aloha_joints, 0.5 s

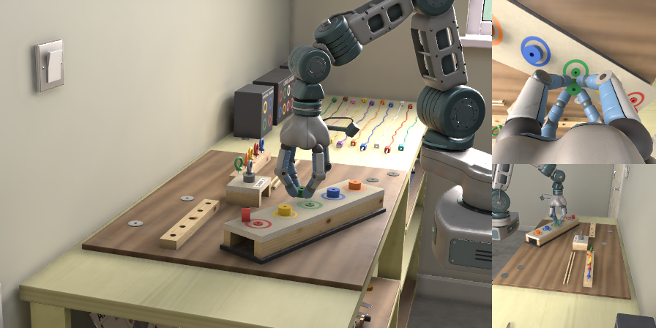R joints 46 -81 11 116 0 52 -13, 452 71 103, 1 0 -100, 67 74 1, 21, tips 0 -19 157, 19 0 157, 0 20 157, -21 0 157. Torso joints 568. Base. Camera 112 1625 614, 27 -92 -28, -96 -29 3
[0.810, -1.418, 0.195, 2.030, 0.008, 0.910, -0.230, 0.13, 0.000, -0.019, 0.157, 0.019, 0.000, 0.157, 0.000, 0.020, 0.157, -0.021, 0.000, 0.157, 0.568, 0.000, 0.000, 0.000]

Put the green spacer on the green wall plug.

[0.815, -1.459, 0.193, 2.104, -0.002, 0.846, -0.186, 0.04, 0.000, -0.011, 0.153, 0.006, 0.000, 0.151, 0.000, 0.007, 0.151, -0.007, 0.000, 0.150, 0.568, 0.000, 0.000, 0.000]
